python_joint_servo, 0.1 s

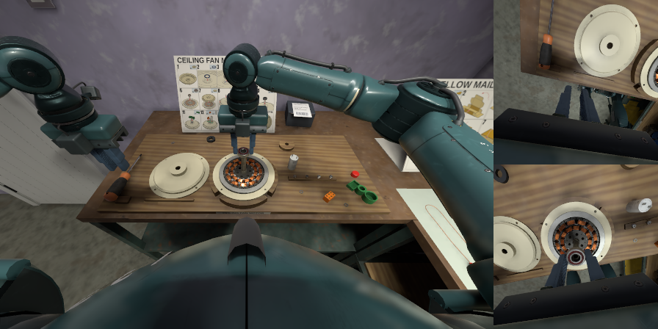R joints 90 12 -81 89 89 -98 77, 447 9 150, 0 1 -100, -2 -100 -1, 34. L joints 125 71 -116 122 103 -91 49, 366 303 175, 1 0 -100, 0 -100 0, 18. Torso joints 387. Base. Head 0 48. Camera 108 0 463, 67 0 -74, 0 -100 0
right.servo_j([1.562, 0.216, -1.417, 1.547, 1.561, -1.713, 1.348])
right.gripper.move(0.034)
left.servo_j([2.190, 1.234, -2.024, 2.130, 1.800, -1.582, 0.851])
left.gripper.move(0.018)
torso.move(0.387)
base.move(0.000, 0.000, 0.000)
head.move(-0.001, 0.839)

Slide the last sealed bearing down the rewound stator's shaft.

right.gripper.move(0.049)
head.move(-0.002, 0.837)
